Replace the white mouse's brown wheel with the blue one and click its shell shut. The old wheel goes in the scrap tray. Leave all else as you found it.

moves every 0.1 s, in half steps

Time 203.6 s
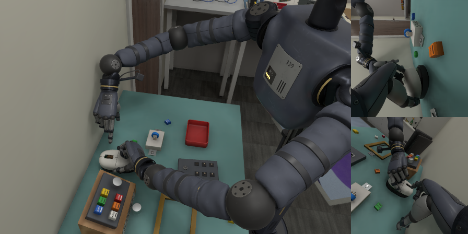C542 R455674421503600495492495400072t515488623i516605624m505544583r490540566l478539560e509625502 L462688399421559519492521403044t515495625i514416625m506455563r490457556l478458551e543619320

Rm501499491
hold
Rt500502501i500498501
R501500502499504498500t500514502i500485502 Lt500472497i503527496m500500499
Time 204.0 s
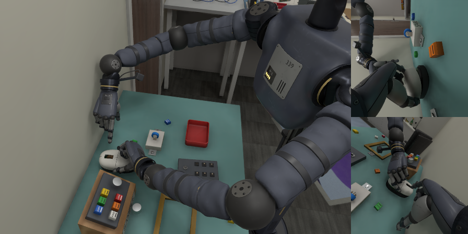C542 R455674421503600495492495400071t515488623i515605624m506543574r490540566l478539560e509625502 L462688399421559519492521403044t515495625i514416625m506455563r490457556l478458551e543619320

R501500504497508497500t500516501i500483501 Lt500475498i503523497
R504500507494514494500t500512500i500487500 Lt500478499i502521498
R508500510490522491500t500506500i500490500 Lt501480499i502519498
R508500512488526489500i500487500 L501490502t501481499i501518498
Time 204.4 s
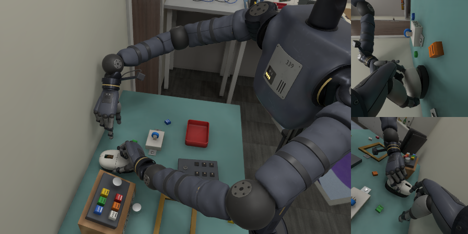C542 R456674422507599490481492402045t515505626i515587625m506543574r490540566l478539560e511626505 L462688399421559519492521403045t514496625i515416626m506455562r490457556l478458551e543619320

R506500513485530488500t500502498i500488500 L501474502t501482499i501517498
R508502510485530486500t500508499i500495500 L501458497t501483500i501516499
R508502510485530486500t500511500i500497500 L503444495
R507500508485530486500t500511500 L509438484496500499500t501484500i501515499
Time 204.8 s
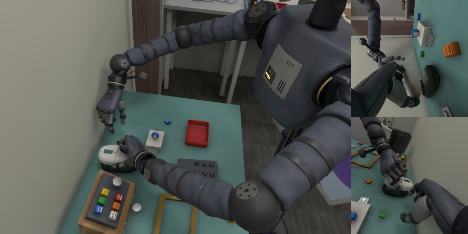C542 R457674424513596477458484410034t515511624i515576625m506543574r490540566l478539560e516628512 L462680399421559519492521403045t515496625i515415626m506455562r490457556l478458551e544615316

R506502506485530488500t500501500i500497500 L518440473494500500500
R505504503487532487500t500504500i500492499m500500498r500500499l501501498 L528444457492500501500
R506504500487532486500t500504500i499500500m499500500r500499500l501500500 L536446444487500500500t502484500
R505504496485530486500i500502500m500500501r500500501e515500518 L541450435485500501500
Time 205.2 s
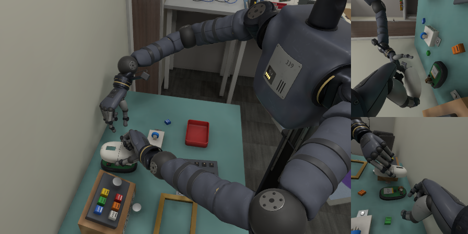C542 R459674424516592463437481425025t515517624i515570625m506543573r490540565l479539559e520630517 L468667389421560514492513401045t515496625i515415625m506455562r490457556l478458551e551606306

R502504493485530488500r500500501l500500501 L545454432485500501500i501515499
R499504492485530488500i500501500 L541462435485500501500
R500508487485530486500 L536474444487500500500
R499508484485532486500 L526490459490500501500
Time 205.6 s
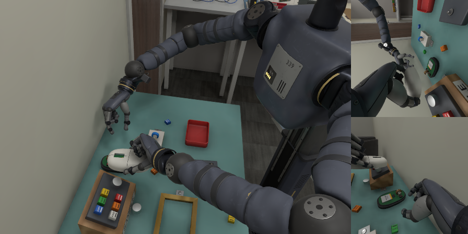C542 R459675422515585450420481444024t515519624i515574625m506543574r490540566l479539560e523631520 L477659375420560508492503400045t516496625i515415625m506455562r490457556l478458551e560593296

R497510480487532486500 L514506474494500500500
R495510474487530486500 L506512487
R492510469485530486500 L501506496
R490510465485532488500
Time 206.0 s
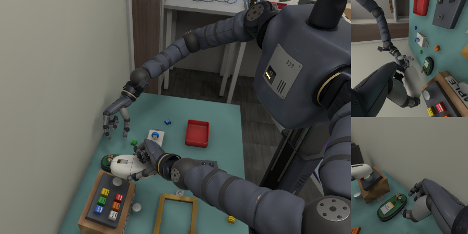C542 R457677416510578438407485466024t515519624i515574625m506543574r490540566l479539560e525637517 L479660372420560507492500400045t516496625i515415625m506455562r490457556l478458551e562591295

R492512463487532487500
R494512462487532486500
R491512461485532486500
R490512463487530487500
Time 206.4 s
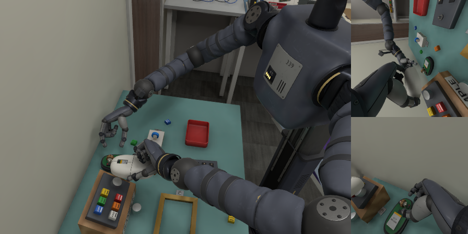C542 R455679407502570428401493490024t515519624i515574625m506543574r490540566l479539560e530649506 L479660372420560506492500400045t516496625i515415625m506455562r490457556l478458551e562591295

R491512467488526489500
R494514475491522492500
R499516484494514496500
R499514492497508497500
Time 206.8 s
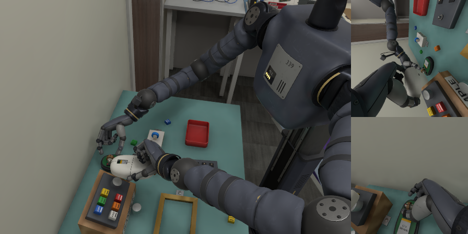C542 R454682401495565424400500506024t515519624i515574625m506543574r490540566l479539560e535657496 L479660372420560506492500400045t516496625i515415625m506455562r490457556l478458551e562591295

hold
L500500500
hold
hold
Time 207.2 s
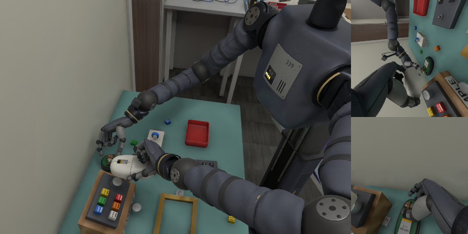C542 R453683401494564424400500508024t515519624i515574625m506543574r490540566l479539560e535658495 L479660372420560506492500400045t516496625i515415625m506455562r490457556l478458551e562591295

R503510501
R503522503500498500500
R503524501t500505499i500496499m500500499r500500499l500500499
R500520500t500504500i500497500m499500500l500500499
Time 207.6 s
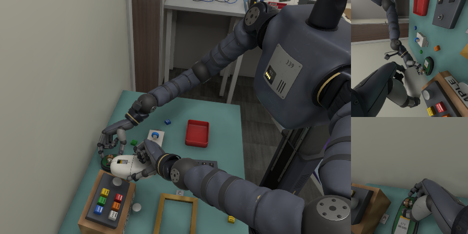C542 R454687401495564424400500507021t515522624i515572625m506543574r490540566l479539559e536658495 L479660372420560506492500400045t516496625i515415625m506455562r490457556l478458551e562591295

R500512500t500505500i500496500l501500500
R500504500l500500501
R500502500t500504500i500496500r500500501
Rt500504500i500496500m501500500
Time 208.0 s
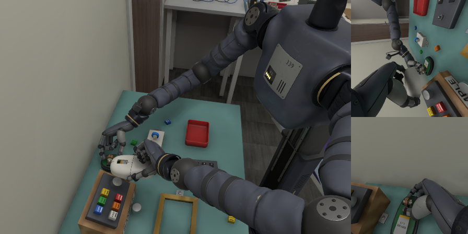C542 R454688401495564423400500507015t515526624i515569625m506543574r490540566l479539560e536659495 L479660372420560506492500400045t516496625i515415625m506455562r490457556l478458551e562591295

Rt500504500i500496500
Rt500504500i500496500
Rt500502499i500498499r500500499l500500499
Rt500506498i501494498m500500498r500500498l501500498
R500496500t500510497i501490497m500500497r500500497l501500497
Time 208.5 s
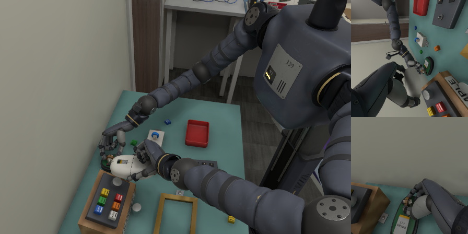C542 R454688401495564424400500507012t515528624i515567625m507543574r490540566l479539559e536659495 L479660372420560506492500400045t516496625i515415625m506455562r490457556l478458551e562591295

R501482502m500500497r500500497
R503466503t501510498m500500497r500500497l501500497
R517452507503492501500m500500497r500500497
R535448516506486504500m500500497r500500497l501500498
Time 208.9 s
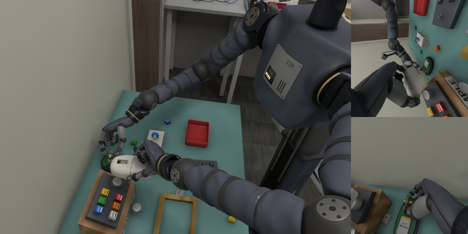C542 R455682402496565424400500505011t515529624i515566625m507543570r490540562l479539556e536657497 L479660371420560506492500400045t516496625i515415625m506455562r490457556l478458551e562591295

R551456525508480506500m500500497r500500497l500500498
R563470529510474505500e495460571
R572480533510470505500m500500497r500501497l500500498
R577488535512466504500
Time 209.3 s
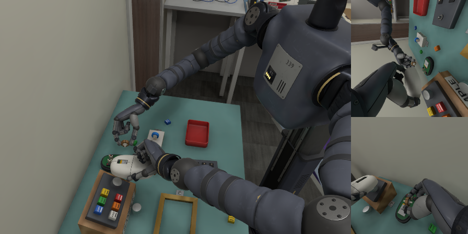C542 R469674408506570429401496487011t515529624i515566625m507543566r491540559l479539554e536650512 L479660372420560506492500400045t516496625i515415625m506455562r490457556l478458551e562591295

R582494536513466506500
R582496538513466506500m500501498r499501499l500501499
R584498537513466506500
R582498536513466506500
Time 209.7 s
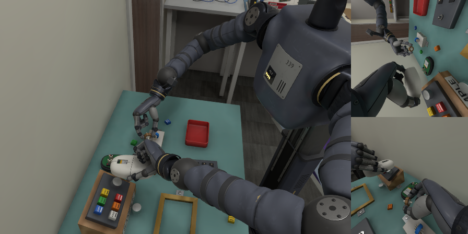C542 R487674417519578440408493462012t515529624i515566625m507544564r490541557l479540552e538639527 L479660372420560507492500400045t516496625i515415625m506455562r490457556l478458551e562591295

R584500535512466504500m500501499r500501499l500501499
R582500536512466504500
R582500536513464506500
R584500535513464506500
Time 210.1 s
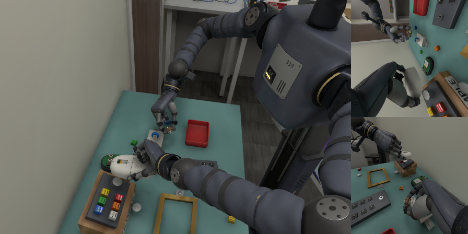C542 R506674425529584454421494439012t515529624i515566625m507545563r490542556l478541551e541627537 L479660372420560506492500400045t516496625i515415625m506455562r490457556l478458551e562591295

R584502535513466506500
R581506534513468506500
R573510530510470505500
R564512527509474503500
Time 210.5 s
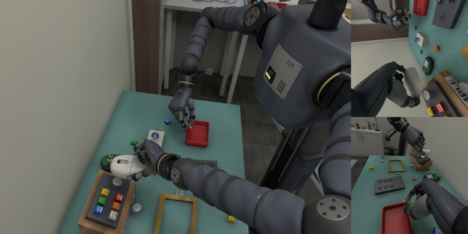C542 R524676433534589469438497422012t515529624i515566625m507545563r490542556l478541551e544619543 L479660372420560506492500400045t516496625i515415625m506455562r490457556l478458551e562591295

R554518522508478504500 Lt500484500
R544524519507482502500
R530530513504488501500
R517532507503494501500
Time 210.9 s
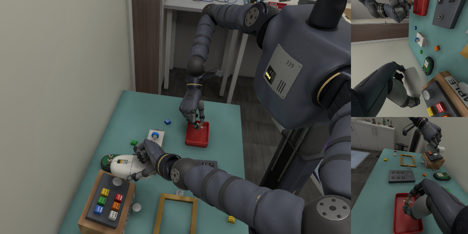C542 R534681438535591479449500414012t515529624i515566625m507545563r490542556l478541551e546617545 L479660372420560506492500400045t516496625i515415625m506455562r490457556l478458551e562591295

R507522502
hold
hold
hold
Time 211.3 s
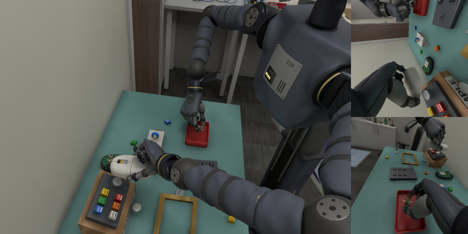C542 R534684438535591479450500413012t515529624i515566625m507545563r490542556l478541551e546618544 L479660372420560506492500400045t516496625i515415625m506455562r490457556l478458551e562591295

R501510502
R501520502500498500500
R501528502
R499530503
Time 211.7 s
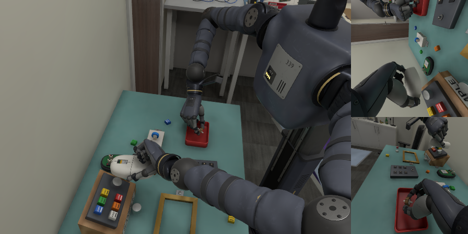C542 R535688439536591480451500413012t515529624i515566625m507545563r490542556l478541551e547620544 L479660372420560506492500400045t516496625i515415625m506455562r490457556l478458551e562591295

R499526503
R500518500t501508498i501493499r500501500l500501500
R500512500t500503500i500498500l500501500
Rt500499500i500501500r500499500l500499500
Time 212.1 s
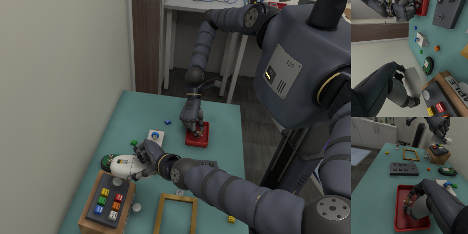C542 R534692439535591480451500413013t515528624i515567625m507545563r490543556l478542551e547622543 L479660372420560506492500400045t516496625i515415625m506455562r490457556l478458551e562591295

R502502499t500498500i500502500r500499500l500499500
Rt500498500
R500500500t500498500
Rt500498500m500500501
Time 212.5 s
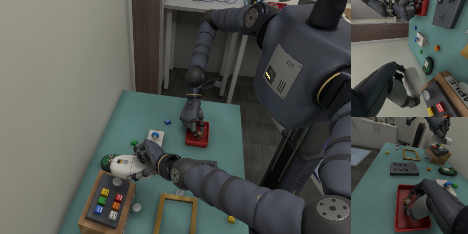C542 R534692439535591480451500413016t515526624i515569625m507545563r490542556l478541551e547622543 L479660372420560506492500400045t516496625i515415625m506455562r490457556l478458551e562591295

Rt500498500m500499505r500498503l501498502
Rt500496500i500502500m500498507r500499506l501499505
Ri500503500m500498508r500499505
Rm499500506l500500503
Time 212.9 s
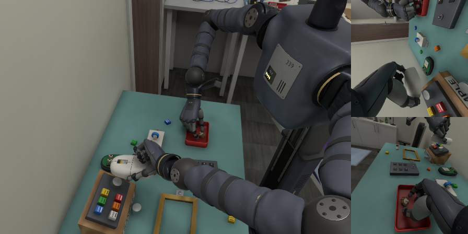C542 R534692439535591480451500413020t515522624i515571625m507543571r490540562l478540556e547622543 L479660372420560506492500400045t516496625i515415625m506455562r490457556l478458551e562591295

Rm499501504r500500502l500500502
R500486500m500500502r500500502
R500470500m500500502r500500502l501500502
R494456500499506498500m500500501r500500502
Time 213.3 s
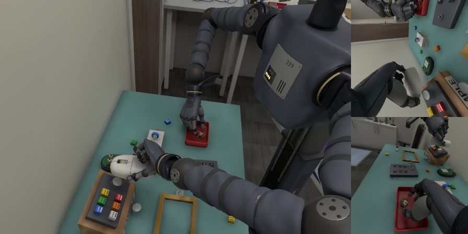C542 R534688439535591479450500413021t515522624i515573625m506543574r490540564l479539558e547620543 L479660372420560506492500400045t516496625i515415625m506455562r490457556l478458551e562591295

R484446497495512497500r500500502l500500502
R475452496492520496500
R467468496490526495500t500498500i500501500r500500501l500500501
R461482496488530496500
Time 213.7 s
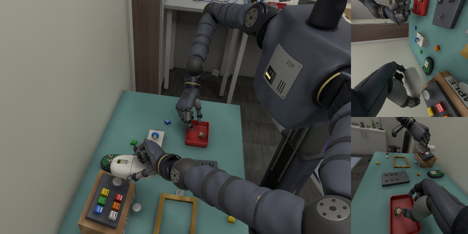C542 R528679437534589468436496423022t515521624i515573625m506543574r490540566l478539559e548615546 L479660372420560506492500400045t516496625i515415625m506455562r490457556l478458551e562591295

R458490495487532494500i500501500
R458496495487534494500
R458498495487534494500
R460498494487534494500e510516499
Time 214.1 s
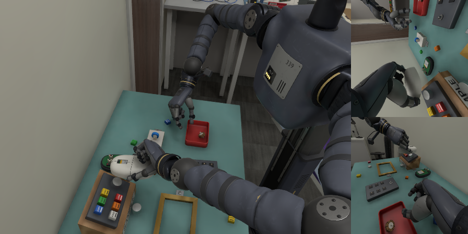C542 R518677436528583452419494442024t514520624i515574625m506543574r490540566l479539560e550617546 L479660372420560506492500400045t516496625i515415625m506455562r490457556l478458551e562591295

R459498493487534494500
R458498493490534495500
R460498494489534493500
R460496494487534494500
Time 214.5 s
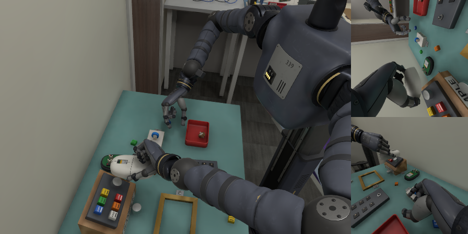C542 R509677434518577439407494465024t514520624i515574625m506543574r490540566l479539560e553624545 L479660372420560506492500400045t516496625i515415625m506455562r490457556l478458551e562591295

R459498493487534494500
R459498493488534496500
R459498493488534496500
R462500494487532494500
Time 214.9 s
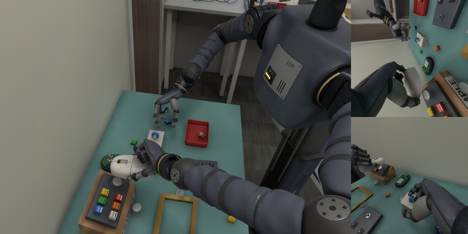C542 R499676432504570429401496490024t514520624i515574625m506543574r490540566l479539560e560636540 L479660372420560506492500400045t516496625i515415625m506455562r490457556l478458551e562591295

R464504493490530495500
R468508494490528495500
R473514494492524496500
R482520496495516497500
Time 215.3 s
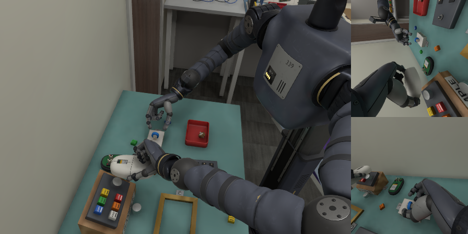C542 R492678430492565425400500510024t514520624i515574625m506543574r490540566l479539560e566648532 L479660372420560506492500400045t516496625i515415625m506455562r490457556l478458551e562591295

R489526498497510499500
R496520499
R500510500
hold
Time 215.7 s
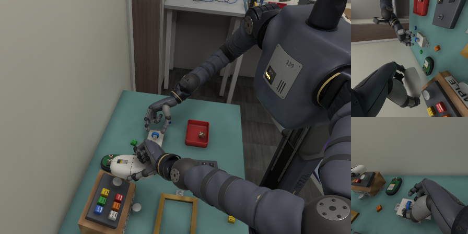C542 R491682430490565424401500513024t514520624i515574625m506543574r490540566l479539560e569651528 L479660372420560506492500400045t516496625i515415625m506455562r490457556l478458551e562591295

hold
hold
R500512500
R499522498498502501500t501501500
R499524498t501505499i501496499m500500499l500500499
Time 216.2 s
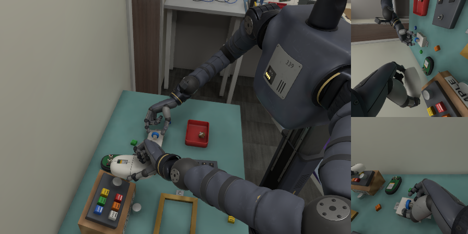C542 R491684430490564424401500513023t515520624i515574625m506543574r490540566l479539560e570653527 L479660372420560506492500400045t516496625i515415625m506455562r490457556l478458551e562591295

R500520500500500500500t500504500i500497500m500501500l501500500
R501514502t500504500i500496500
Rt500503501m500500501l500500501
Rt500503500i500496500
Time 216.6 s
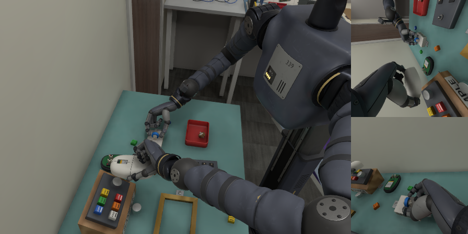C542 R491687430490564424401500513017t515525624i515570625m506544574r490540566l479539559e571653527 L479660372420560506492500400045t516496625i515415625m506455562r490457556l478458551e562591295

R500500500t500504500i500496500
Rt500505500
Rt500499500i500496500
Rt500502499i500498499l500500499
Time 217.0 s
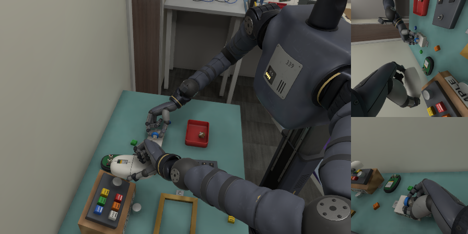C542 R491687430490564424401500513014t515526625i515567625m506543574r490540566l478539560e571653527 L479660372420560506492500400045t516496625i515415625m506455562r490457556l478458551e562591295

Rt500507498i500494498m500500498r500501498l500500498
R500496500t501513497i501491498m500500497r500500497l501500497
R499482498i501491498m500500497
R494464496i501490498m500500497r500500497l501501497
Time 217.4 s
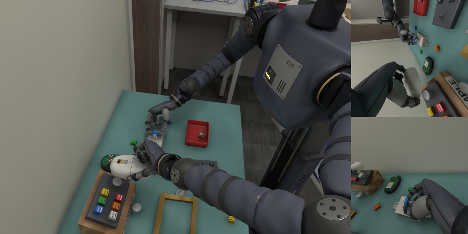C542 R491685430490564424401500513011t515529624i515566625m506544572r490540563l479539557e570653527 L479660372420560506492500400045t516496625i515415625m506455562r490457556l478458551e562591295

R480456484m500500497r500500497e462494500
R461456471500498500500m500500497l500500498e440500486
R440468455500496500500i502489497m500500497r500500497l500500498e427512466
R426480443500496500500e421518447
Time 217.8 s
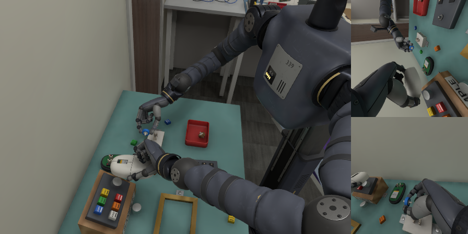C542 R481677422491564424401500511011t515528624i515566625m506544568r491540560l479540554e559654523 L479660372420560506492500400045t516496625i515415625m506455562r490457556l478458551e562591295

R419490436500496500500m500500497r500501497l500501498e419516435
R417498435500496500500e422510431
R420506438500496500500m500500497r499501498l500501498
R426510443500496500500
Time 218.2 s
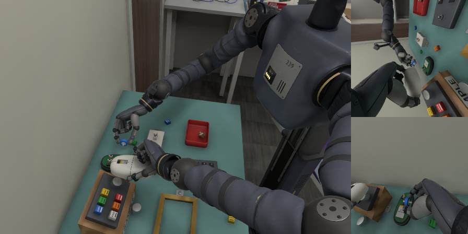C542 R463677408494564424400500508011t515528624i516566625m507544565r490541557l478541552e542656508 L479660372420560506492500400045t516496625i515415625m506455562r490457556l478458551e562591295

R438516453
R452520464500498500500m500501498r500502499
R470526479
R486528490
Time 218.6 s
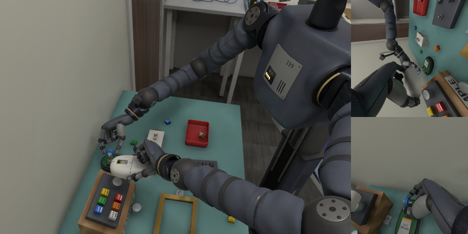C542 R454682401496564423400501506012t515528624i516566625m506545562r490543556l478541551e534656498 L479660371420560506492500400045t516496625i515415625m506455562r490457556l478458551e562591295

R495518497
hold
R500500500
hold
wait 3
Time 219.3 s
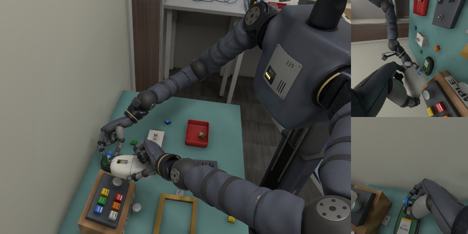C542 R454683401495564423400500507012t515528624i516566625m506545562r490543556l478541551e534656497 L479660372420560506492500400045t516496625i515415625m506455562r490457556l478458551e562591295

R503508501
R503516503498502501500
R501520504
R501522502
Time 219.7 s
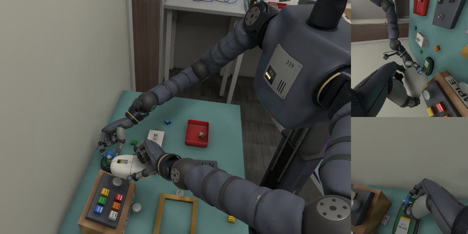C542 R454685401494563423400500507012t516528624i516566625m506545562r490543556l478541551e535657497 L479660372420560506492500400045t516496625i515415625m506455562r490457556l478458551e562591295

R502522499
R499514498
hold
R501502502
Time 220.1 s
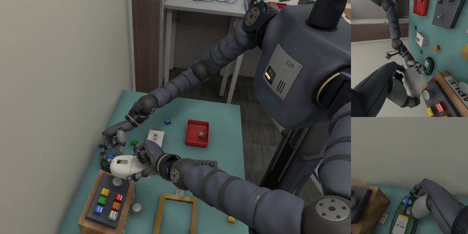C542 R454688401494563423400500507012t516528624i516566625m506545562r490543556l478541551e536658496 L479660371421560506492500400045t516496625i515415625m506455562r490457556l478458551e562591295

hold
hold
hold
Rt500506499i501495499
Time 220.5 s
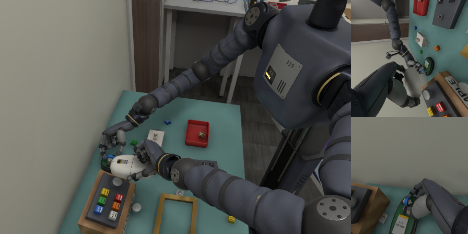C542 R454688401494563423400500508012t516528624i516566625m506545562r490543556l478541551e536658496 L479660372420560506492500400045t516496625i515415625m506455562r490457556l478458551e562591295

Rt499500500i500500501
Rt500499500i500502500
Rt500497500i500502500
Rt500496500i500503500
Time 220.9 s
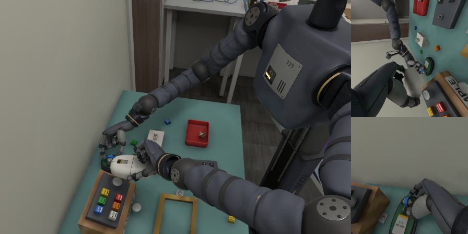C542 R454688401494564423400500508015t516526625i516568625m506545562r490543556l478541551e536658496 L479660372420560506492500400045t516496625i515415625m506455562r490457556l478458551e562591295

Rt500496500i500504500
Rt500496500i500503500m500499504r500499502l500499502
Rm500498507r500498506l500499503
Ri499501500m500499509r500499505
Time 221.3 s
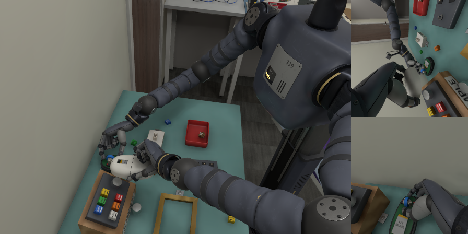C542 R454688401494564423400500508021t516522624i516571625m506543566r490542558l478540553e536658496 L479660372420560506492500400045t516496625i515415625m506455562r490457556l478458551e562591295

Rr500499503l501499505
R500490500m500501505r500500502 L498502507
R500472500m500500502r500500502l501499504 L491508518
R502454512m500500502r500500502l500500502e490486520 L484514533
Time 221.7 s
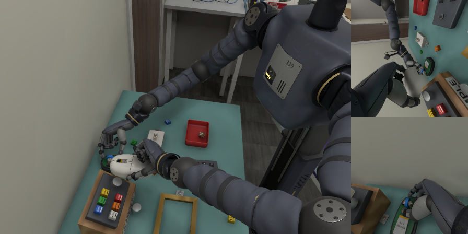C542 R454686401494564423400500508022t516521625i515572625m507543573r490541563l479539558e535658497 L478661373421560506492500400045t516496625i515415625m506455562r490457556l478458551e561593295

R504440530500502500500r500500502l500500502e492478539 L476518548501502502500
R505434547t499505500i500495500r500499503 L472524560e472570530
R508436556 L468528568e467574541
R507450551502500499500t499505500i500494500 L471530563501500502500e467564545
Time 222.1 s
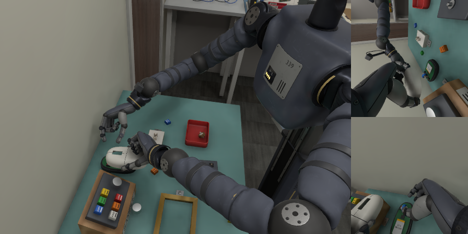C542 R455672410493564423400500509016t515525625i515569626m507543574r490540566l479539560e534652507 L472666386420560507491500400045t516496625i515415625m506455562r490457556l478458551e555606302

R506472536t500505500i500494500 L476530553e472548541
R503490520t500505500i500494500 L482530535t501484500i500514499e481538532
R501498508500500500500t500505500i500494500 L490526520e490526520
Rt500504500i501494500 L497516509501502502500e496516512
